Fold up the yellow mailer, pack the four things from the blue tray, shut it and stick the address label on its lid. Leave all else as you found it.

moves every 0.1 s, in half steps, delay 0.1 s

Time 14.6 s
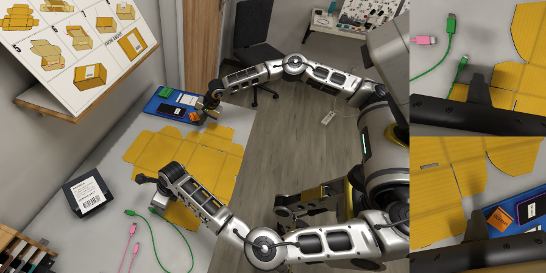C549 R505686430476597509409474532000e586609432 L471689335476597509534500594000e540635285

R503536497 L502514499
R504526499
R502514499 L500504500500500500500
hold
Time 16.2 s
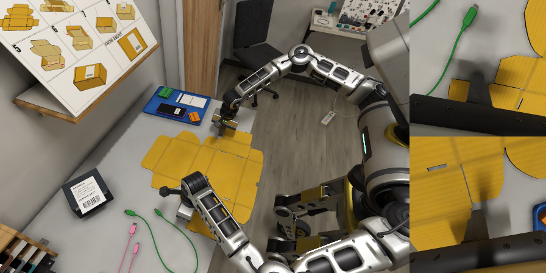C549 R529692420491600503406490534000e594605442 L496693327491600503534500594000e545638269

R488456502483512494500 L510468503
R481458507469526490500 L515472518503500501500
R489470504452538486500 L533486531501500504500
R494480502444544482500 L556496548502500506500
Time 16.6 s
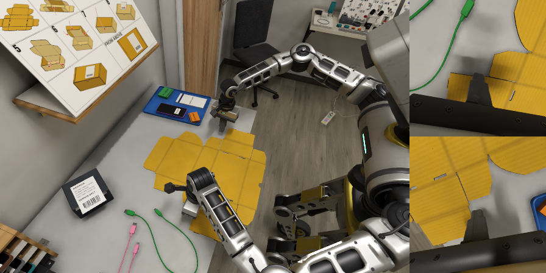C549 R528685420496599490410501544000e596605444 L499688328491600503534500594000e545637267

R494482500443544483500 L577500563503500508500e503522514
R494482500443544485500 L583500570503500509500
R494482502443546485500 L584498571503500509500
R492480503443546485500 L584500571503500509500
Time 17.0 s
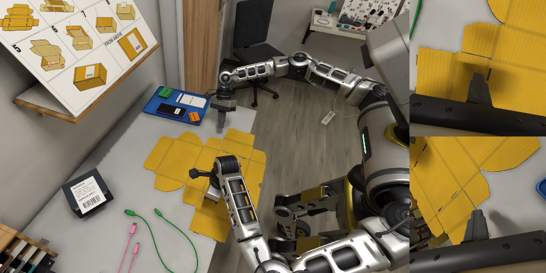C549 R527680421497584445435540565000e598615447 L516687342484599505534500594000e545640270

R490480502444544482500 L584500571503500509500
R489478504444544482500 L583500570503500509500
R488478507443544485500 L577500565503500509500
R489478510443544485500 L549500540
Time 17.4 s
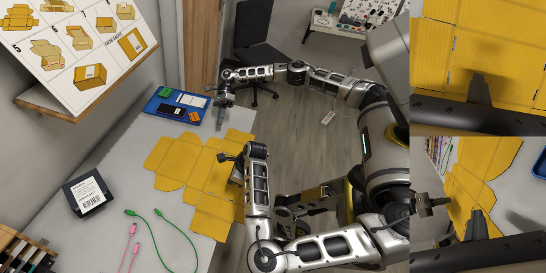C549 R524675421482554418465574557000e601625449 L535687358477597508534500594000e544644281

R487478511445546484500
R486476509445546484500e544530526 L500500500
R488478513448542485500e542526523
R493488511467526491500
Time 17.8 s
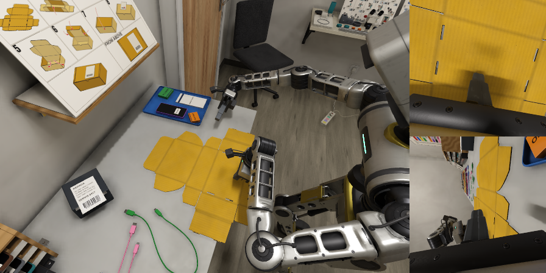C549 R522671423460525412488594532000e610633454 L539687361475597508534500594000e545646286

hold
hold
hold
R500500500500500500540 L500500500500500500540
